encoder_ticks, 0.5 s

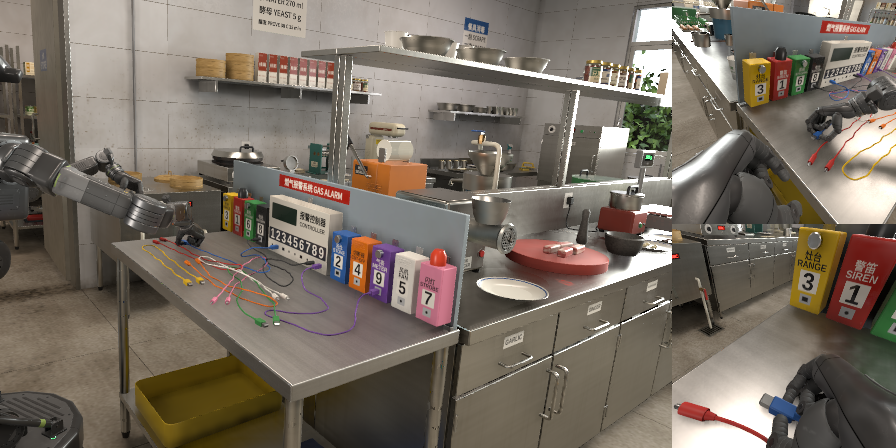R joints 54 56 -63 88 61 -36 54, 585 -275 -4, 10 49 -87, 98 -19 0, 4, tips 19 33 107, 18 59 107, 6 44 69, -9 40 62, -21 39 56. L joints 65 8 -31 57 79 -83 -3, 575 -17 135, -47 -47 -74, -71 70 0, 13, tips 15 -27 124, 15 -66 125, 6 -44 74, -10 -41 66, -21 -39 59. Torso joints 251. Base. Camera -877 -1595 526, 88 42 -21, 44 -89 6
2662,2690,1336,3055,2747,1639,2660,4,19,33,107,18,59,107,6,44,69,-9,40,62,-21,39,56,2791,2135,1700,2696,2949,1105,2018,13,15,-27,124,15,-66,125,6,-44,74,-10,-41,66,-21,-39,59,251,0,0,2048

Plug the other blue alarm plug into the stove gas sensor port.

2662,2692,1335,3056,2749,1637,2660,0,20,57,91,23,37,92,6,44,64,-9,40,58,-21,40,52,2791,2134,1699,2695,2949,1106,2018,13,15,-27,124,15,-67,125,6,-43,74,-10,-41,66,-21,-39,60,251,0,0,2048
